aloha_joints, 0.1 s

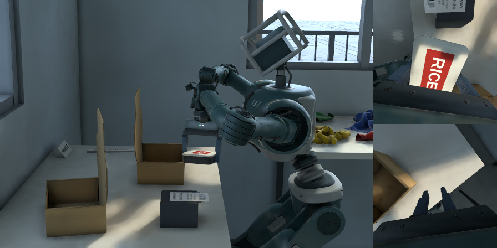R joints 117 64 -93 138 -76 98 -76, 314 -234 147, 16 -9 -98, -49 -87 0, 30. L joints 108 58 -85 134 -74 106 -29, 315 230 144, 5 17 -98, 96 -27 0, 98. Torso joints 250. Base. Camera 370 2027 668, 0 -97 -22, -100 0 1
[1.886, 1.006, -1.492, 2.330, -1.294, 1.858, -0.505, 0.89, 2.050, 1.120, -1.623, 2.417, -1.330, 1.707, -1.333, 0.27, 0.250, 0.000, 0.000, 0.000]

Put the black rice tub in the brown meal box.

[1.857, 0.873, -1.498, 2.237, -1.310, 1.819, -0.428, 0.85, 2.020, 0.992, -1.591, 2.460, -1.369, 1.629, -1.316, 0.64, 0.250, 0.000, 0.000, 0.000]
